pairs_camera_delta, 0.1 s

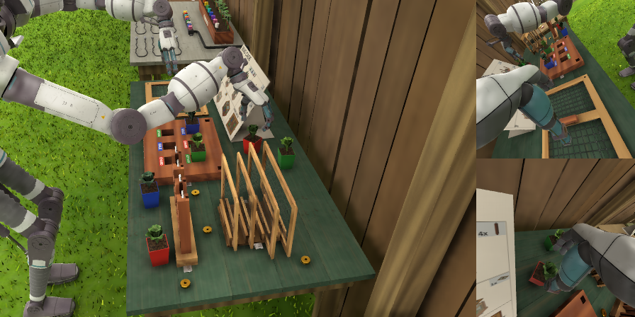R 65 -143 1570, -4 81 59, 81 37 -45, 79, tips 21 8 153, 34 108 155, 9 108 155. L -327 -431 1910, -3 82 58, -37 -55 75, 119, tips 22 14 152, 30 -130 154, 6 -130 154. Base. Camera 939, 3 -82 -58

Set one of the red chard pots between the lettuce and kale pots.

R: position x=-3 y=+23 z=+21 rotation rx=+0.0 ry=+0.4 rz=+0.3 grip=+1 thumb thumb_x=+0 thumb_y=+0 thumb_z=+0 index index_x=+0 index_y=+0 index_z=+0 middle middle_x=+0 middle_y=+1 middle_z=+0 | L: position x=+0 y=+1 z=+0 | base forward=+0 left=+0 turn_left=+0.0
